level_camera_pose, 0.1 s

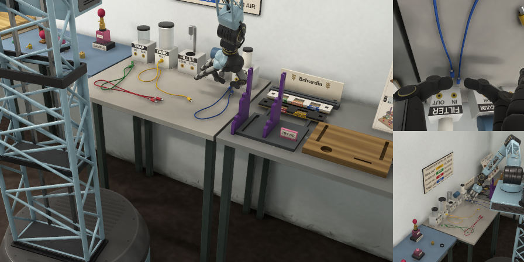R 149 776 1661, 3 93 35, -91 -12 39, 20, tips 0 -23 158, 30 125 157, 0 21 160, -30 125 157. Camera 830, 1 52 86, 100 -3 0
R537694665503593535409488539020t500500500i500500500m500500500r500500500

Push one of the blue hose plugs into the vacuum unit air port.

R534700666498593537408484535020t500500501i500500501
